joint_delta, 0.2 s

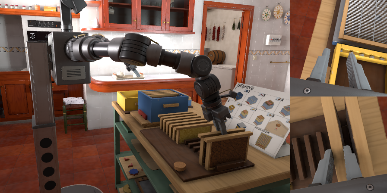R joints 100 75 -120 57 -48 16 -92, 512 -761 145, 42 -5 -90, -13 -99 -1, 19. L joints 104 44 -108 111 -58 -26 -35, 630 267 236, 61 -8 -79, -13 -99 0, 30. Torso joints 827. Base. Camera -128 -1323 470, 45 86 -23, 89 -46 1

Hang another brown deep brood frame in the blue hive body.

R518502501502480495493481 L500501500501500500500500 B500500500
